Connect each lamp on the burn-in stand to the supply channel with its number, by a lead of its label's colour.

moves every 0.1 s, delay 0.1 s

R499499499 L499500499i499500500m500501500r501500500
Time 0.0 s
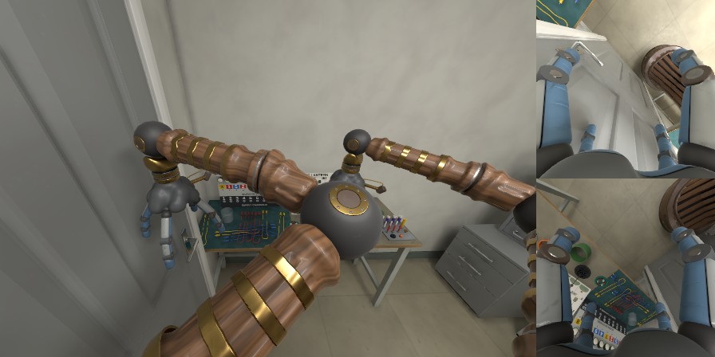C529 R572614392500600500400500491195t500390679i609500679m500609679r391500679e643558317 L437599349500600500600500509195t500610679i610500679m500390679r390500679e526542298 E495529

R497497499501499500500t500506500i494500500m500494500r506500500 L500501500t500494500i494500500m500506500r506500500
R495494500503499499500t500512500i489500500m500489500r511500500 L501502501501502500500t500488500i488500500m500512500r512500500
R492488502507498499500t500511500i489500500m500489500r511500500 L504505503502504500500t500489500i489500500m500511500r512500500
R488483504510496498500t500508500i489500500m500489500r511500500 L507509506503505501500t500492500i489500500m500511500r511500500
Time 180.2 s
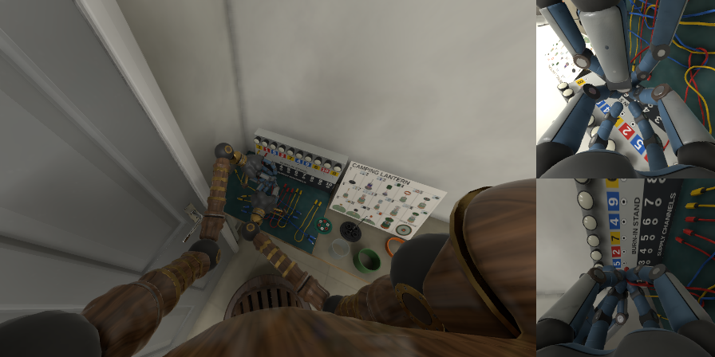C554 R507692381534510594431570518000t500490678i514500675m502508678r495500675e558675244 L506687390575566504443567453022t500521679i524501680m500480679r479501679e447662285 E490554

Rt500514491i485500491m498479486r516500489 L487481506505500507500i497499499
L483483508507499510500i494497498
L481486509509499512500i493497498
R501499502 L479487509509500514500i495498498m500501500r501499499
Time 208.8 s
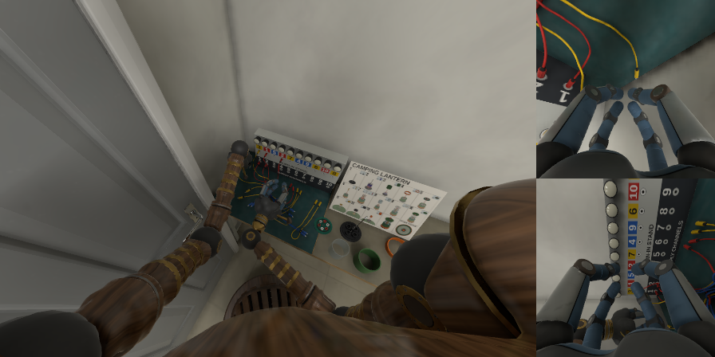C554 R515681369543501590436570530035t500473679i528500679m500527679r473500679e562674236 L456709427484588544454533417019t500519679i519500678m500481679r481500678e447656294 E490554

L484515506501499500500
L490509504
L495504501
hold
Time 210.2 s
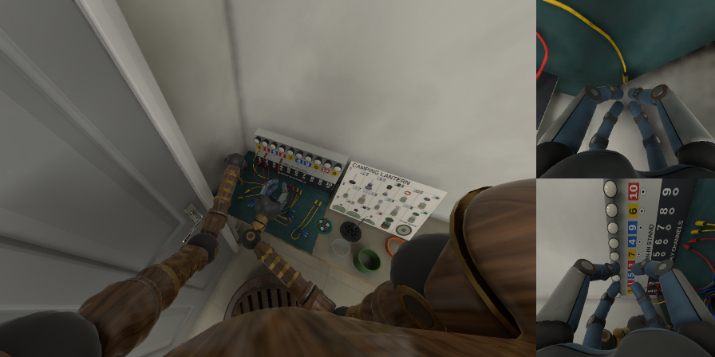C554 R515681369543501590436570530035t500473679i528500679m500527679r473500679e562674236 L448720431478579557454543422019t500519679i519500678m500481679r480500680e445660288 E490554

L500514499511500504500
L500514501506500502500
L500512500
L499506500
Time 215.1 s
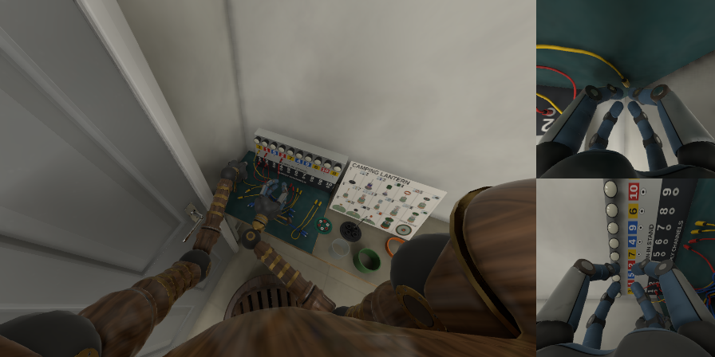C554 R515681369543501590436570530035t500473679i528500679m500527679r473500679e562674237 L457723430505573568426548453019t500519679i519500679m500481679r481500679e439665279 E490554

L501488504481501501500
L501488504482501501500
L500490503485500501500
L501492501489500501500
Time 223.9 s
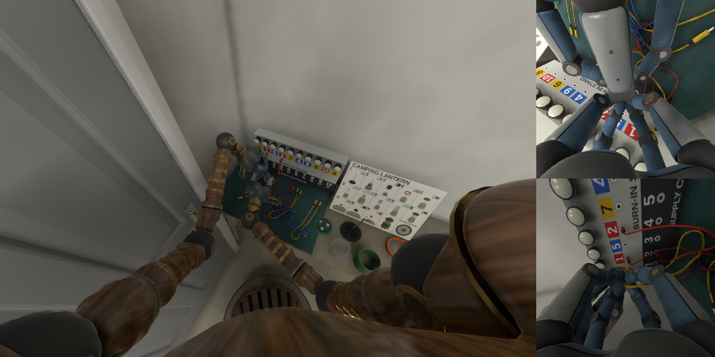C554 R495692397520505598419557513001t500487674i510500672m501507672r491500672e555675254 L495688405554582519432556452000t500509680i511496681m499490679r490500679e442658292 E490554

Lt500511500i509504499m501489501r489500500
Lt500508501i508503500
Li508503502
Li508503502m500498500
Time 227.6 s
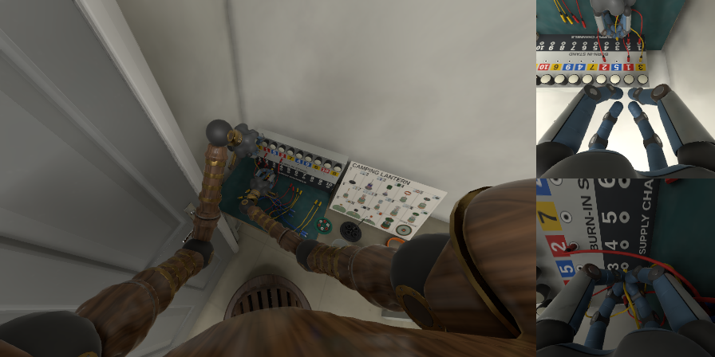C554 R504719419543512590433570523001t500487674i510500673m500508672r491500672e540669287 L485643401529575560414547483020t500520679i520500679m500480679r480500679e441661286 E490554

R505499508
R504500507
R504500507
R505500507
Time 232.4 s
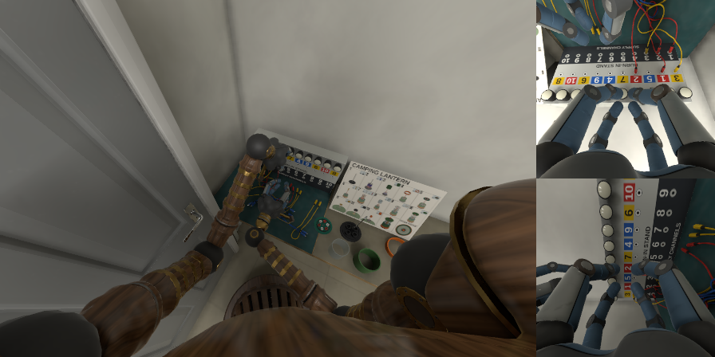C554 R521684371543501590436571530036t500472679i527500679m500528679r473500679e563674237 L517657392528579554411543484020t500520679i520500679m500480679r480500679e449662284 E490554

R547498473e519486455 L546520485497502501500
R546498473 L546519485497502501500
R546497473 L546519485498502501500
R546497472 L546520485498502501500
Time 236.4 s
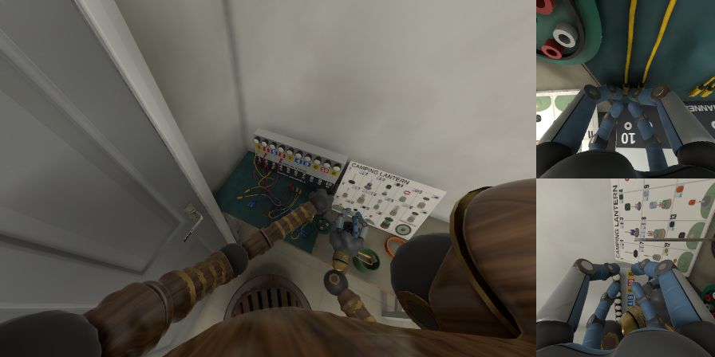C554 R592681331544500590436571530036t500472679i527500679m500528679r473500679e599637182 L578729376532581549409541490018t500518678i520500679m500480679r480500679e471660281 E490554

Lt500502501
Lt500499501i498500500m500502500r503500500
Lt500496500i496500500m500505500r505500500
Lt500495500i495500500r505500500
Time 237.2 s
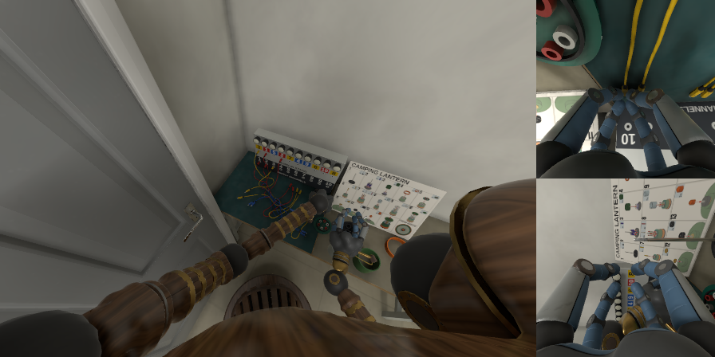C554 R592681332544500590436571530036t500472679i527500679m500528679r473500679e599637182 L578729375532582549409541490007t500514680i517498681m500487679r488500680e471660281 E490554

Li490502498m500506500r506500499
Lt500495498i491503497m500505499r504500498
Lt500484491i476503486m499520488r522500487
Lt500471481i460503470m499536472r538500472
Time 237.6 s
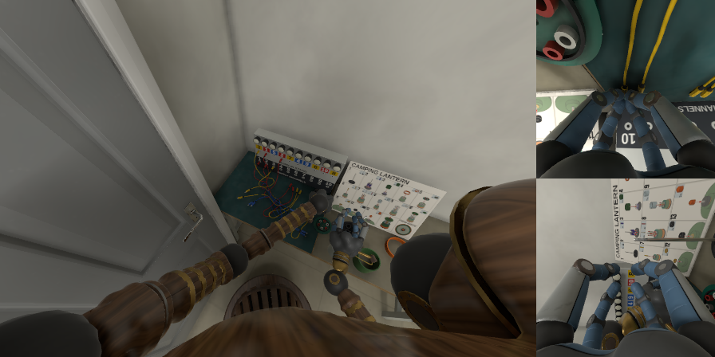C554 R592681332544500590436571530036t500472679i527500679m500528679r473500679e599637182 L578729375532582549409541490003t500512681i515497682m501489681r489500681e471660281 E490554

Lt500464473i451503457m500546459r548500458
hold
Lt500468476i455503462m500542464r544500463
Lt500473481i461504470m499535472r537500471
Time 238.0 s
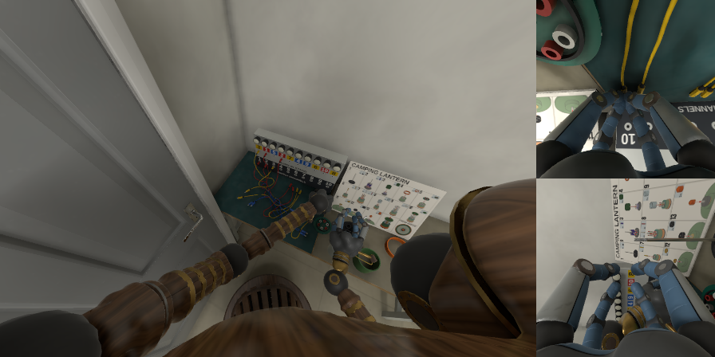C554 R592681332544500590436571530036t500472679i527500679m500528679r473500679e599637182 L577729375532582549409541490000t500509680i512496681m501491679r491500680e471660281 E490554

Lt500478486i468504477m499529479r531500478
Lt500482490i474504483m500523485r525500484
Lt500479487i469503479m500528481r530500480
Lt500476484i465503474m500532476r534500475
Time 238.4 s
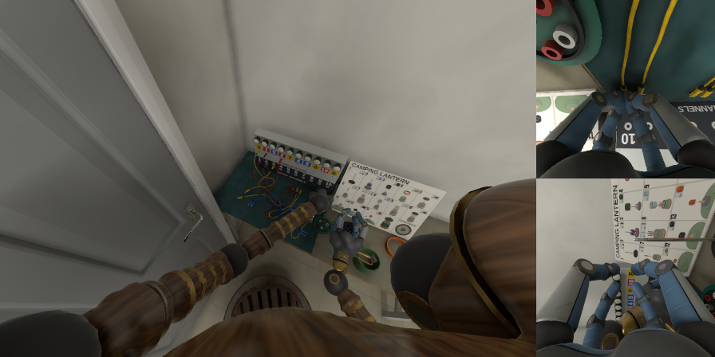C554 R592681332544500590436571530036t500472679i527500679m500528679r473500679e599637182 L578729375532581549409541490000t500509680i513497681m500491679r490500680e471660281 E490554

Lt500473481i461503470m500536472r538500470
L499499499t500468477i455503463m500541465r544500463
L499496499t500466474i452504458m500545460r547500459
L498492498t500470478i457504465m500539467r542500466
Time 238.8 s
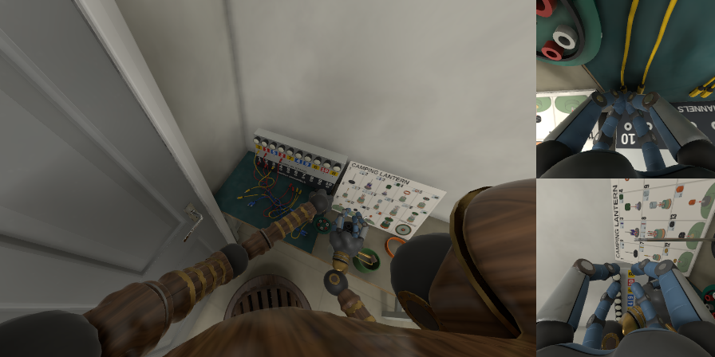C554 R592681331544500590436571530036t500472679i527500679m500528679r473500679e599637182 L577729375531582549409541490000t500509680i512496681m500491679r491500680e471660281 E490554

L496485495500500498500t500475483i464504473m500532475r535500474
L493480493498500497500t500481488i472504481m500525483r527500482
L488474491495500496500i471504481
R498499499 L485469489493500494500t500477485i467504476m500530478r532500477
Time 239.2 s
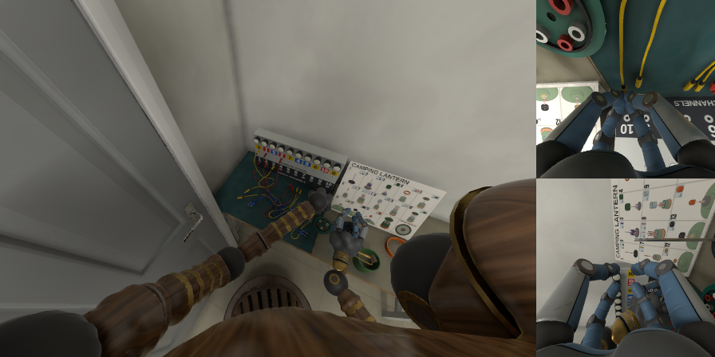C554 R591681331543500590436571530036t500472679i527500679m500528679r473500679e599637182 L575722373534582547411544489000t500509680i513497681m500491679r491500680e468661279 E490554

R494500500 L481468487490500491500t500474482i463503472m500534474r536500472
R489501500 L480468487487501489500t500471480i459504468m500538470r540500468
R481502502 L482471488486501488500t500469477i455504463m500541465r544500463
R474503504501501500500 L485473490485501488500t500466474i452504458m500544461r547500459
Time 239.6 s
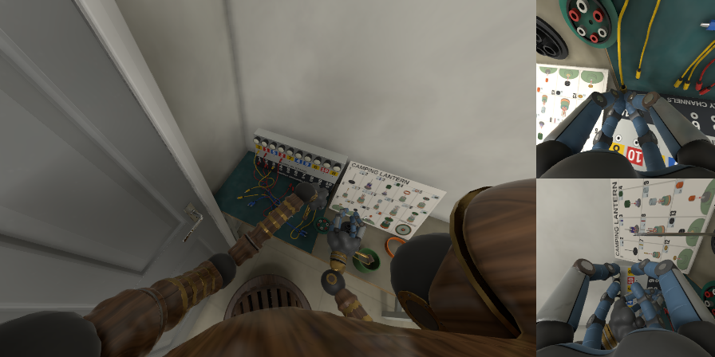C554 R588681332544500590436571530036t500472679i527500679m500528679r473500679e598638182 L568708368546582533418554482000t500509680i512496681m500491679r491500680e461665275 E490554

R466504505 L490476492485501488500
R459505506500501500500 L493479493486501487500
R456506507500501500500 L494480493486501487500
R456506507500501500500 L494480493485501488500
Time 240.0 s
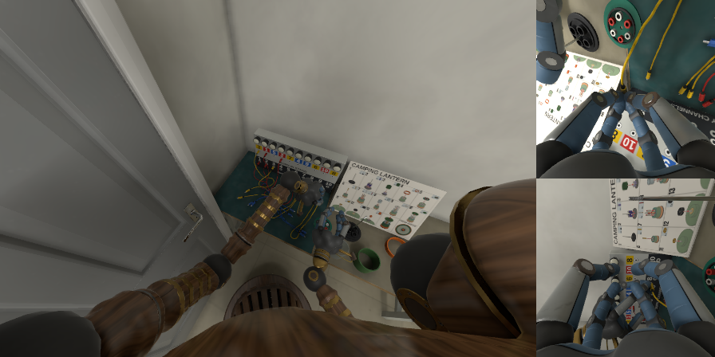C554 R573684335545500589437571532036t500472679i527500679m500528679r473500679e591646187 L564698363561577516428563470000t500509680i512496681m500491679r491500680e457666274 E490554

R462505505500501500500 L495482495487500489500
R469504504 L496485495489500490500
R478503503500500500500 L497489495491501493500
R485502502 L498492497494501495500t500470478i457504465m500539468r542500466
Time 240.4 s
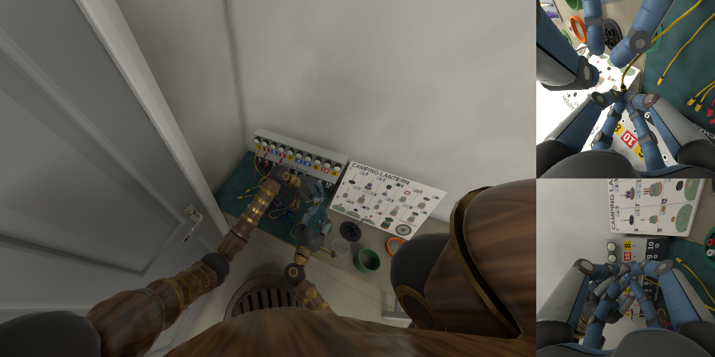C554 R557686337547500589437571533036t500472679i527500679m500528679r473500679e583654194 L563691361573569502438567458000t500509680i512496681m500491679r491500680e455666275 E490554

R492500500 Lt500476483i464504473m500532475r535500474
R497499499 L499498499t500481488i472504481m500525483r527500482
Lt500482489i474504483m500523485r525500483
Lt500482489
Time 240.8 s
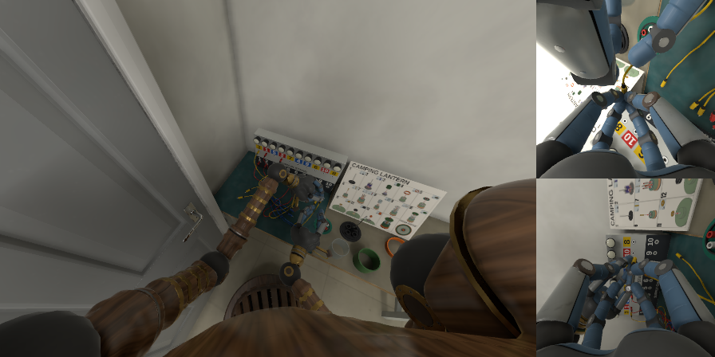C554 R555687338547500589437571533036t500472679i527500679m500528679r473500679e581656196 L563689360575566499440567456000t500509680i513496681m500491679r490500680e455666276 E490554

hold
hold
hold
hold
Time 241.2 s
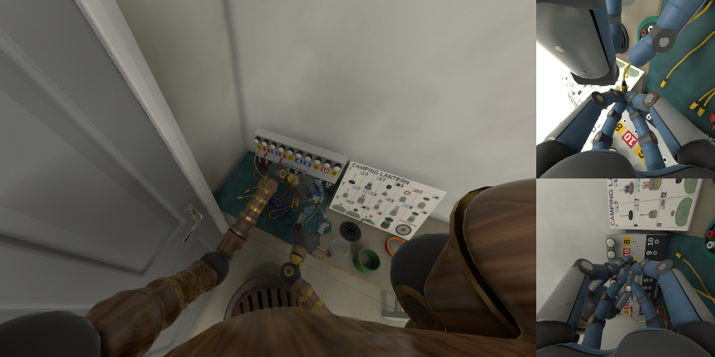C554 R555687338546500589437571533036t500472679i527500679m500528679r473500679e581656196 L563689360575566499440567456000t500509680i513497681m500491679r490500680e455666276 E490554

hold
hold
hold
hold
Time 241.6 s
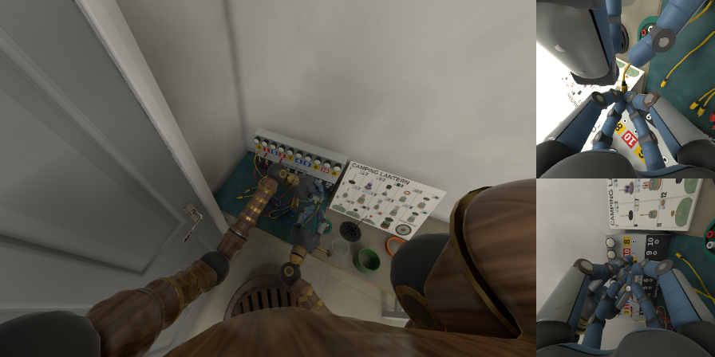C554 R555687338546500589437571533036t500472679i527500679m500528679r473500679e581655196 L563689360575566499440567456000t500509680i513497681m500491679r490500680e455666276 E490554

hold
hold
hold
hold
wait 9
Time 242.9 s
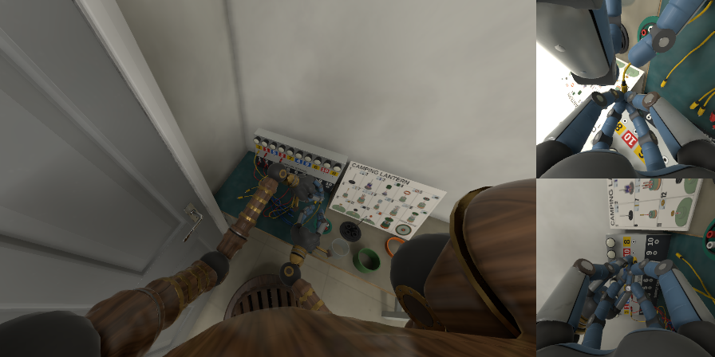C554 R555687338546500589437571533036t500472679i527500679m500528679r473500679e581655196 L563689360575566499440567456000t500509680i513497681m500491679r490500680e455666276 E490554

hold
hold
hold
hold
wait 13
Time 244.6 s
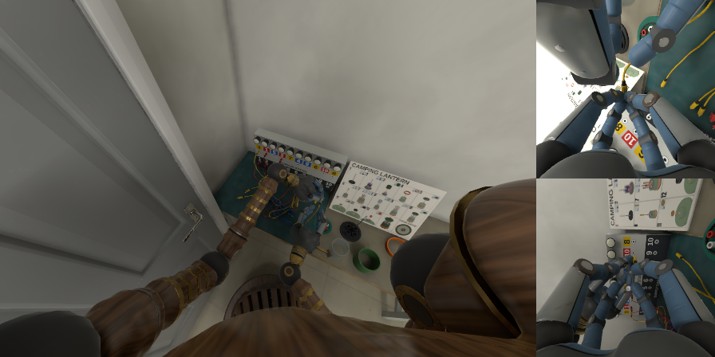C554 R555687338546500589437571533036t500472679i527500679m500528679r473500679e581655196 L563689360575566499440567456000t500509680i513497681m500491679r490500680e455666276 E490554

hold
R503500503500498500500
R508501507499496500500
R512502512498494501500
R514504516498493502500
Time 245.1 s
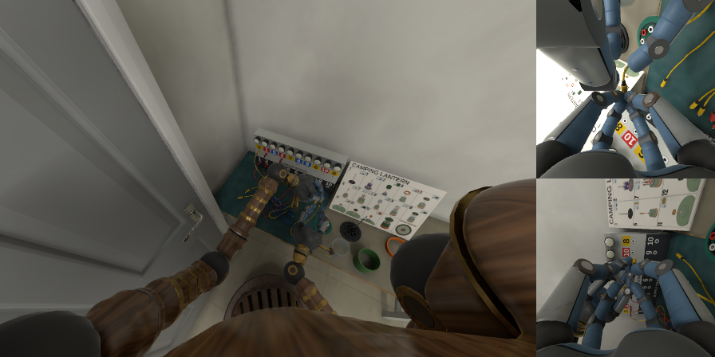C554 R557687340543501590436571529036t500472679i527500679m500528679r473500679e583655195 L563689360575566499440567456000t500509680i513497681m500491679r490500680e455666276 E490554

R512507516499495501500t500505498i494500497m500494497r506500497
R509509514499498500500t500502500i498500500m500498500r502500500
R505509513t500502499i498500499m500498499r503500499
R503506511t500508496i489500494m500488494r512500494
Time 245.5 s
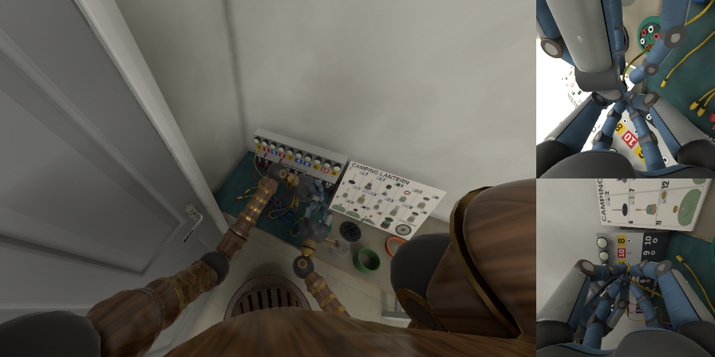C554 R562691348537503593433571524030t500475678i524500678m500525678r475500678e586655197 L563689360575566499440567456000t500509680i513497681m500491679r490500680e454666276 E490554

R503503508t500502501i499500501m500498501r501500501
R502502505t500504498i494500497m500493497r506500497
R501500502t500496503i506500504m500506504r495500504
Rt500502499i498500499m500498499r502500499
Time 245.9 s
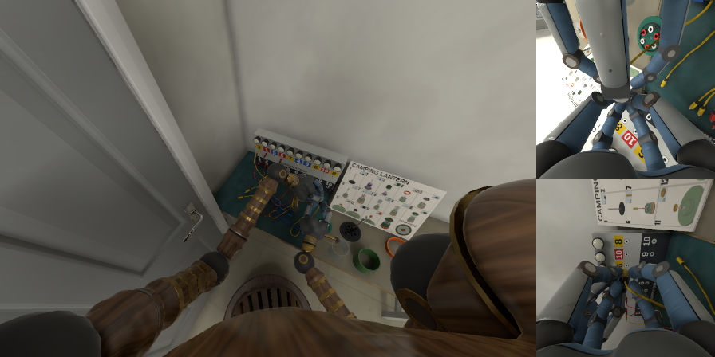C554 R563693351537503593433571524019t500480677i519500675m500519676r482500676e585657200 L563689360575566499440567456000t500509680i513497681m500491679r490500680e455666276 E490554

Rt500509496i489500494m500488494r512500494
Rt500501501i499500502m500500502r499500502
Rt500499503m500503504r497500504
Rt500499504i504500505m500504505r496500505
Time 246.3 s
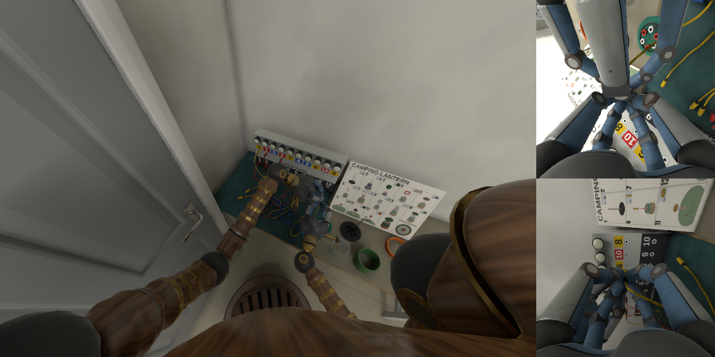C554 R563693351537503593433571524014t500482677i516500676m500516676r484500676e585657200 L563689360575566499440567456000t500509680i513497681m500491679r490500680e455666276 E490554

Rt500503501i498500501m500498501r501500502
R499499499t500505500i495500500m500495500r503500501
Rt500506500i495500500m500495500r504500501
Rt500506500i495500500m500495500r504500500
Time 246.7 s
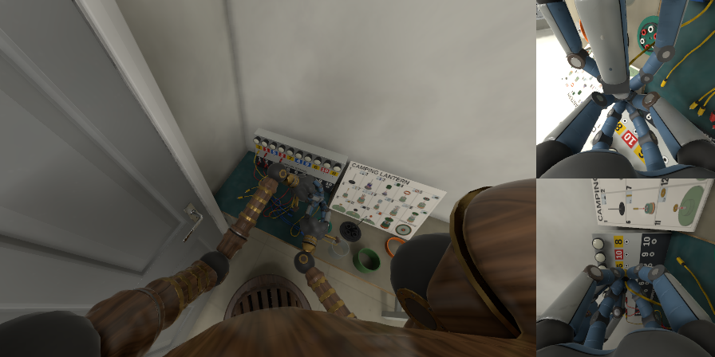C554 R563693351537503593433571524012t500484679i516500679m500516679r485500679e585657200 L563689360575566499440567456000t500509680i513497681m500491679r490500680e455666276 E490554

Rt500501499i495500500m500494500r505500500 Lt500479486i469503478m500528480r530500479
Rt500508496i491500495m500491495r509500495 Lt500476484i465503475m500532477r535500475
Rt500516490i480500486m500480486r520500486 Lt500473481i461504470m500536472r539500470
Rt500523485i470500478m500470478r530500478 Lt500474482i462504471m500535473r538500471
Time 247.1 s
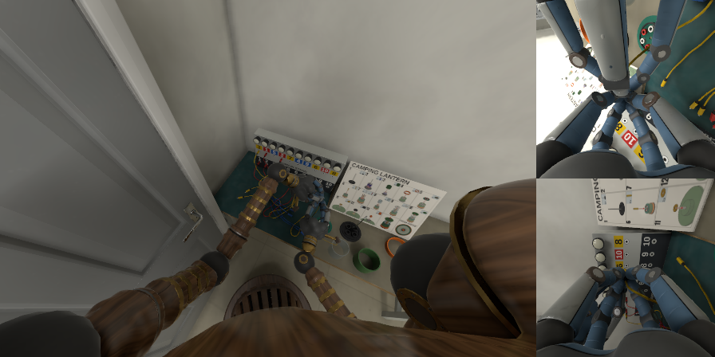C554 R563693351537503593433571524007t500487680i514500679m500513679r487500679e585657200 L563689360575566499440567456000t500509680i512496681m500491679r490500680e455666276 E490554

Rt500523485i470500478m500470478r530500478 Lt500473481i461504470m500535472r538500470
Lt500470479i457504466m500539468r542500466
Lt500467475i454504460m500542463r545500460
Lt500466474i452504458m500544461r547500458
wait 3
Lt500470477i456504463m500539466r542500464
Lt500486488i475504480m500521483r523500481
Lt500504497i499504495m500497497r498500496
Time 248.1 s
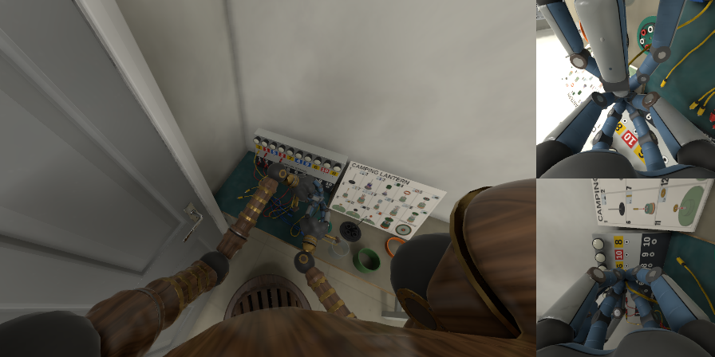C554 R563693351537503593433570524005t500488679i512500678m500512678r488500678e585657200 L563689360575566499440567456000t500509680i512496681m500492679r491500680e454666276 E490554

Lt500511500i508503499m500488501r489499500
Lm500488502r490499501
Lt500507501i507502501
Lt500505501i507502502
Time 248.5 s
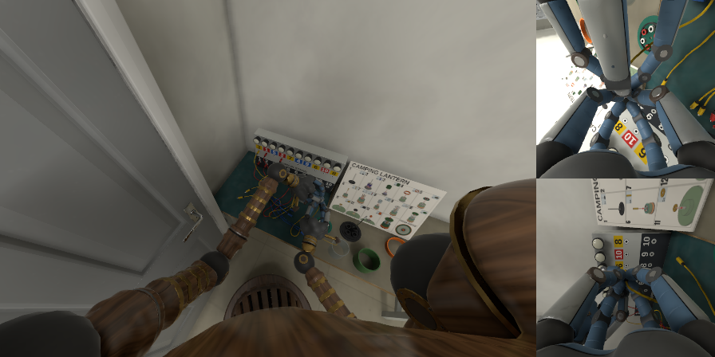C554 R563693351537504593433571524004t500488679i513500678m500512678r488500678e585657200 L563689360575566500440567456015t500517678i516498677m500483678r482500679e455666276 E490554

Li507502502r499500500
Lt500503501i507502503
Li508503503
L498498497t500502501
L495496497i509503504
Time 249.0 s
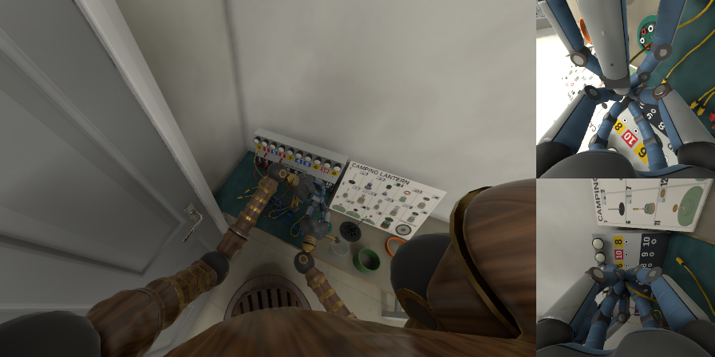C554 R563693351537503593433571524004t500488679i513500678m500512678r488500678e585657200 L563689361575566500440567456022t500521679i517499677m500479679r480500679e455666276 E490554

L491492498t500501501
Rt500521486m499470478r529498479 L487488499501500502500t500499500i508502503
L486485501503499504500t500498500i500501501m500501500
L487484503505499507500i496499499
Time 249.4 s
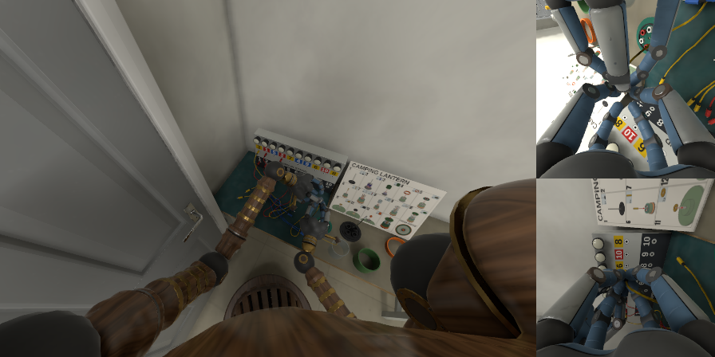C554 R563693352537503593433571524005t500488679i512500678m500512678r488500678e585657200 L560686360574567500440567456024t500522680i526501681m500479679r480500679e454666275 E490554

L490484506507498510500i494499498
L492484508509498512500t500499499
R501499501 L493484508510498513500t500498499i497499499r501500500
R504499506500501500500 L494485507510498514500
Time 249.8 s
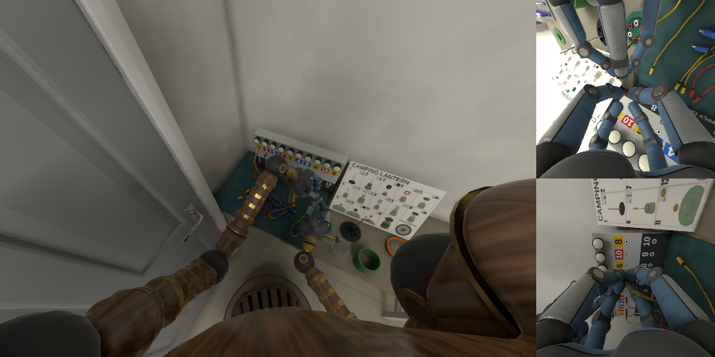C554 R563693352537503593433571524005t500488679i512500678m500512678r488500678e585657200 L555680364564576509432562461021t500521679i521501679m500480679r479500679e454665278 E490554

R508500513501503500500 L494485507510497514500
R512500520501505499500 L494485507510497513500e510494508
R516500527501506499500 L495489506508498510500e509496506
R520500532501507499500 L497492504506499507500
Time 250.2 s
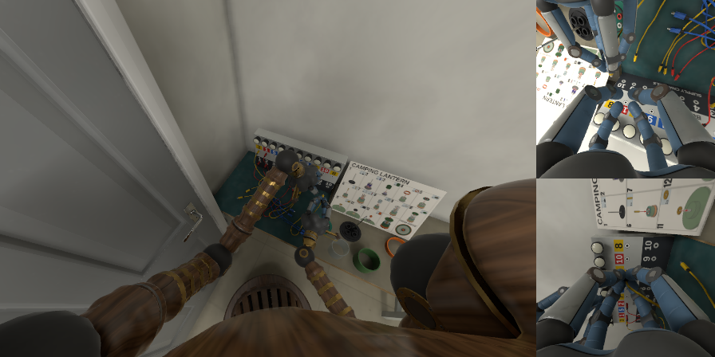C554 R567693358541502591435571528004t500488679i512500678m500512678r488500678e582660204 L551674368546585524421552467019t500519678i519500679m500480679r480500679e458662282 E490554

R520501534501506499500 L498495501503499504500
R519502533501505500500 L498497500501499502500
R515503528501504500500 L499499499
R511503522
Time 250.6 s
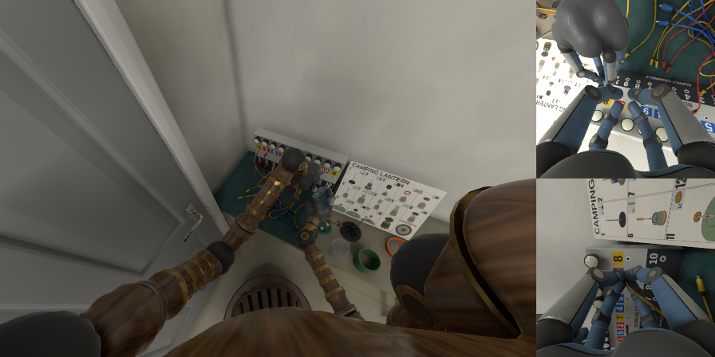C554 R576693372549500587439571535004t500488679i512500678m500512678r488500678e575667216 L550672369540587529418548469019t500519678i519500679m500480679r480500679e459661283 E490554

R508502516
R505501510
R502500505
hold
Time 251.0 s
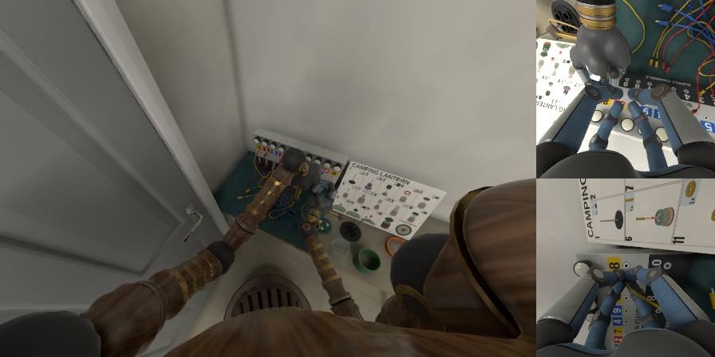C554 R581695381551499586439571537004t500488679i512500678m500512678r488500678e573670223 L550672369540587529418548469019t500519678i519500679m500480679r480500679e459661283 E490554

R500499499
hold
hold
hold
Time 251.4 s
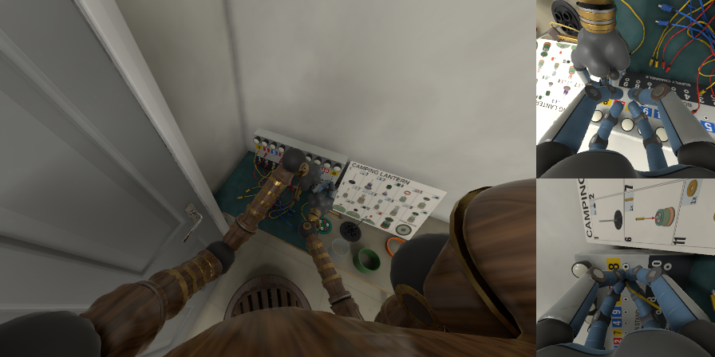C554 R581695381551499586439571536004t500488679i512500678m500512678r488500678e573670223 L550672369540587529418548469019t500519678i519500679m500480679r480500679e459661283 E490554

R501499502499500501500
R503499505498499501500
R504500506498498501500
R505500506
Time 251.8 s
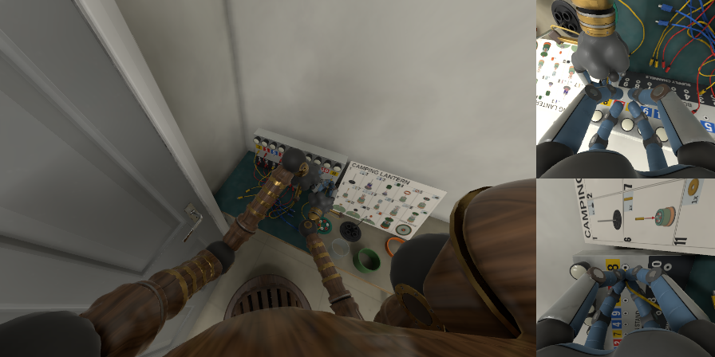C554 R582695383550501586439571535004t500488679i512500678m500512678r488500678e572670224 L550672369540587529418548469019t500519678i519500679m500480679r480500679e459661283 E490554

R504499507
R503498506
R503497506
R505497506
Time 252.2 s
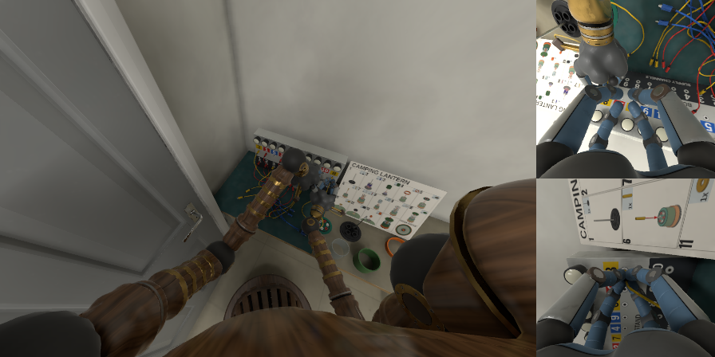C554 R584695386549502587438571534004t500488679i512500678m500512678r488500678e572671225 L550672369540587529418548469019t500519678i519500679m500480679r480500679e459661283 E490554

R505497507500500500500
R505497507
hold
Rt500522485m500471479r529500479
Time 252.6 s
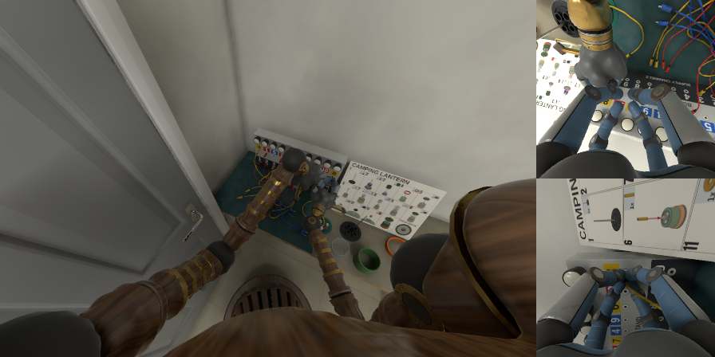C554 R585695388549503587437571533004t500488679i512500678m500512678r488500678e571671227 L551672370540587529418548469019t500519678i519500679m500480679r480500679e460661284 E490554

hold
hold
R502498502
R500499499
R499499498
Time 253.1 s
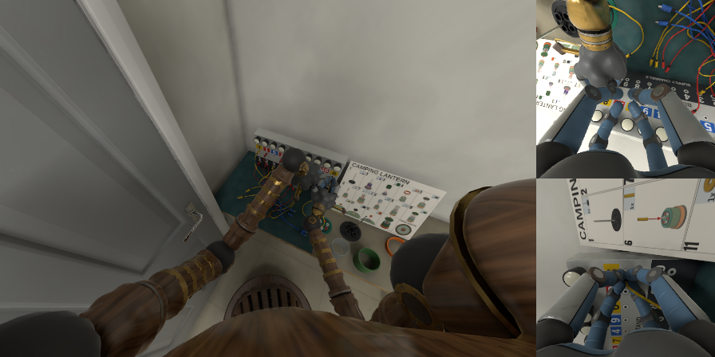C554 R585695388549503587437571533004t500488679i512500678m500512678r488500678e572671227 L551672370540587529418548469019t500519678i519500679m500480679r480500679e460661284 E490554

R499499498t500517490i477500485m500477485r523500485
Rt500506497i492500496m500492496r508500496
Rt500499500i501500500m500501500r499500500
Ri501500500m500501500
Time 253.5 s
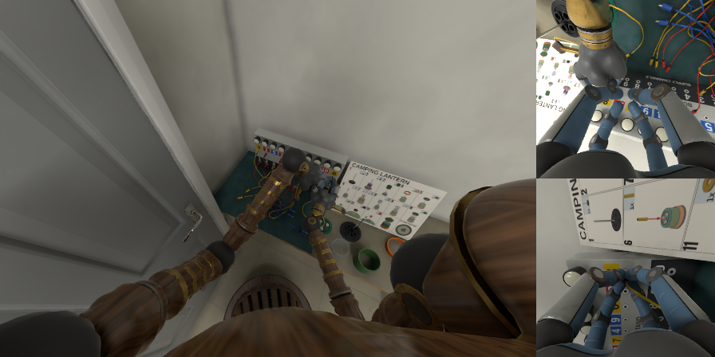C554 R585695387549503587437571533006t500487679i513500678m500513678r488500678e571671226 L550672369540587529418548469019t500519678i519500679m500480679r480500679e459661283 E490554

Rt500499499i501500499m500501499r499500499
Rt500498499i502500499m500502499r498500499
Rt500494500i506500500m500505500r495500500
Rt500492500i509500500m500509500r491500500
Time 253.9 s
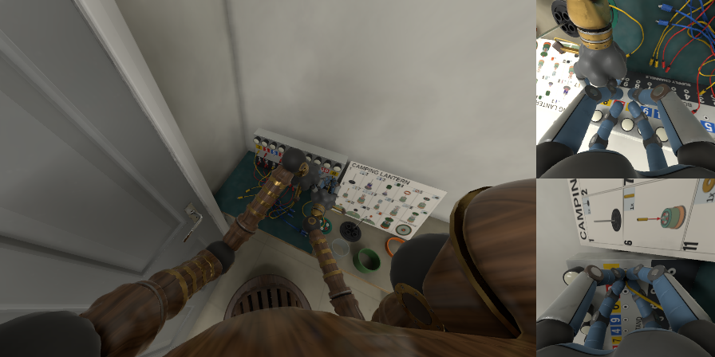C554 R585695387549503587438571533011t500485678i516500678m500516678r485500678e571671226 L550672369540587529418548469019t500519678i519500679m500480679r480500679e459661283 E490554

Ri506500501m500506501r493500501
hold
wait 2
R499499498
R497498494
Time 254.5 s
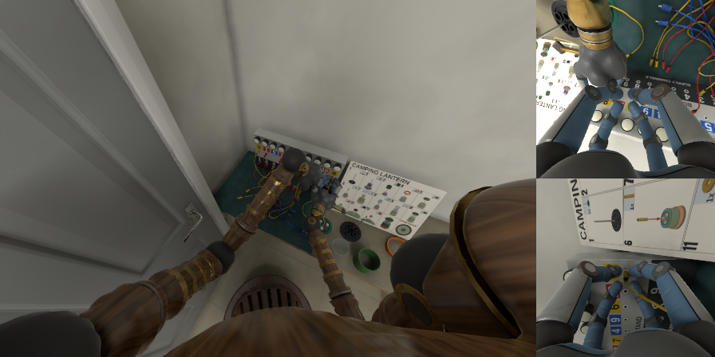C554 R585695387549503587438571533026t500477679i523500679m500523679r478500679e571671226 L550672369540587529418548469019t500519678i519500679m500480679r480500679e459661283 E490554

R495496490
R492493484
R489491479
R490490480
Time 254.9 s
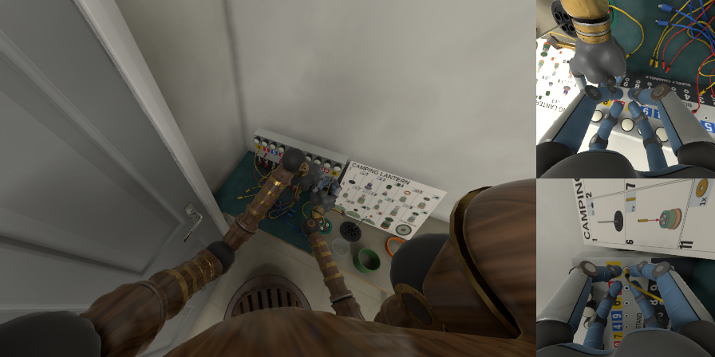C554 R583694383549503587437571533026t500477679i523500679m500523679r478500679e572670222 L550672369540587529418548469019t500519678i519500679m500480679r480500679e459661283 E490554

R492490485t500498500i502500500m500502500r498500500
R495494487
R495496486t500497500i503500500m500503500r497500500
R494497480501498499500m500503500
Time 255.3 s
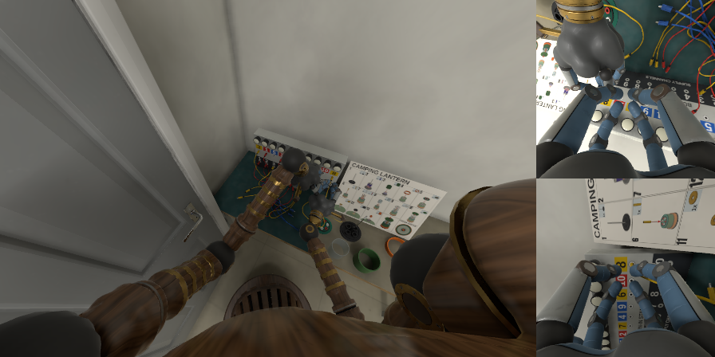C554 R580690376549503587437571533028t500476679i524500679m500524679r476500679e574667217 L550672369540587529418548469019t500519678i519500679m500480679r480500679e459661283 E490554

R492495472t500497500i503500500m500503500r497500500
R491494464501498499500
R490493459502497499500
R494492457502497499500m500501500 L501500499501502500500
